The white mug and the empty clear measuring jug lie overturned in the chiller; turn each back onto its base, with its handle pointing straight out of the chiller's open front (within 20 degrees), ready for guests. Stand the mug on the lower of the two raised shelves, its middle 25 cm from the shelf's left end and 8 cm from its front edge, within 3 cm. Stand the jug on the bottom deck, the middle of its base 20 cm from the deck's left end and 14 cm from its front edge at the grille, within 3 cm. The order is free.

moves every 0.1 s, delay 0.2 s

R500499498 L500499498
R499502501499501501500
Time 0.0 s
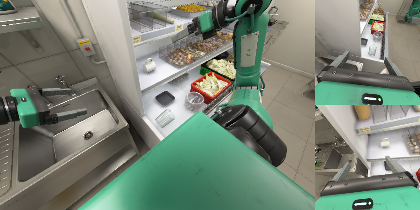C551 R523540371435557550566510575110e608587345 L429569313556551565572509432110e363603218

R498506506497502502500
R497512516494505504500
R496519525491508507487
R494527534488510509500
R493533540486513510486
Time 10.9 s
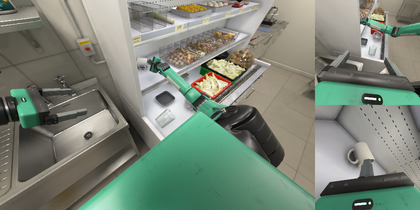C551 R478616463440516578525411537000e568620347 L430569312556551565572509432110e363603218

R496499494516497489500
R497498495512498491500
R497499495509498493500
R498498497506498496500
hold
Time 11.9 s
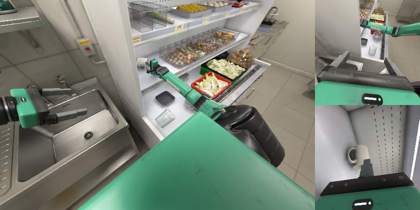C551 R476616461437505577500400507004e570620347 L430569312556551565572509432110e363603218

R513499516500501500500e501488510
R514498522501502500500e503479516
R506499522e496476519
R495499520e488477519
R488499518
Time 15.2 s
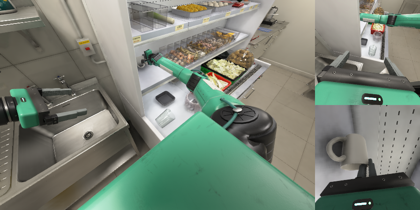C551 R468613483443524578474404511008e556594365 L430569312556551565572509432110e363603218

hold
R499495496500499498500
R499491495501499494500
R504486492501498490500
R510484487501497487500
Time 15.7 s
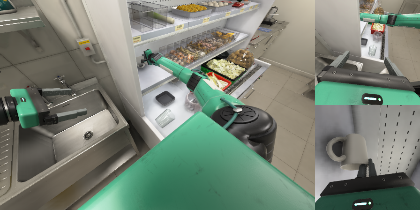C551 R467612482442526578472405510008e556593365 L430569312556551565572508432110e363603218

R519482480501496484500
R527484473500495482500
R536487468500495482500
R541490465501495482500
R543494464501496483500
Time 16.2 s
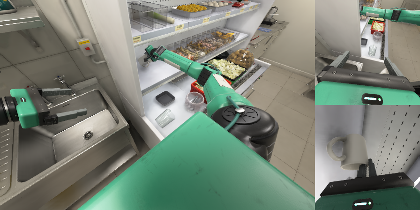C551 R479605472448543574443418507008e574583365 L430569312556551565572508432110e363603218

R542495464501496483500
R539497465501496482500
R533497467501495481500
R522500473500495480500
R511502479500495479500
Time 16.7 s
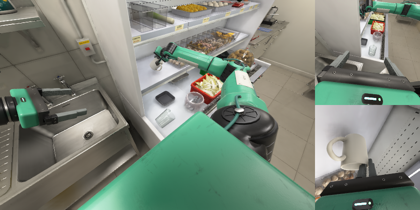C551 R499604454459557571419441500008e596573358 L429569312556551565572509432110e363603218

R499506486501495478500
R489509491501494477500
R483511494501495478500
R482512495501495479500
R484511496500496482500
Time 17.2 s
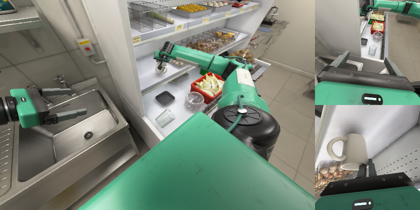C551 R499608448478569568403478491008e591572361 L429569312556551565572508432110e363603218

R488508497500497485500
R493505496500498490500
R496502497501498494500
hold
R499499498
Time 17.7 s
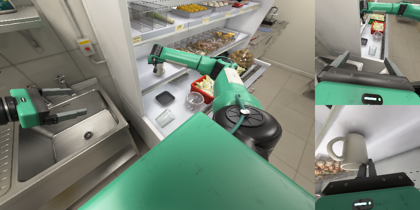C551 R494613447491573568401501485008e581574365 L430569312556551565572509432110e363603218

R500498498500500499500
hold
hold
hold
hold
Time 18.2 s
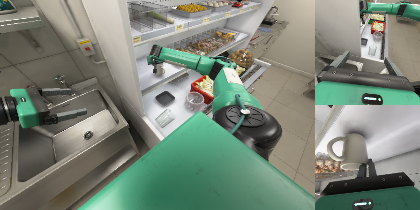C551 R493614447491573568401502485008e580574365 L430569312556551565572509432110e363603218

hold
R501498499
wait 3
R500498498
R500500498
R500501498
R500501498
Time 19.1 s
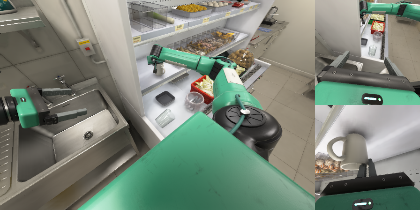C551 R494614447491573568401502485008e581574365 L430569312556551565572509432110e363603218

R500501498
R500501498
R500501498
R500501498
R500501498
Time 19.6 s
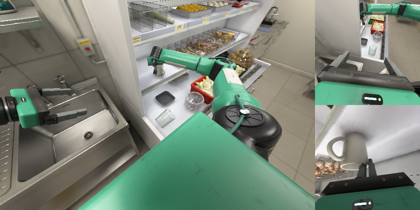C551 R494616447491573568401502485008e581575365 L430569312556551565572509432110e363603218

R500501498
R500498498500500500518
hold
hold
hold
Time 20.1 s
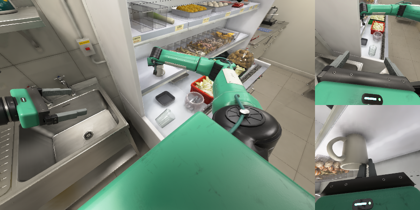C551 R493617447491573568401502485026e580575365 L430569312556551565572509432110e363603218

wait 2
R500495495
R501490491
R502483485
R503478479500501501500
R506476473498504504500
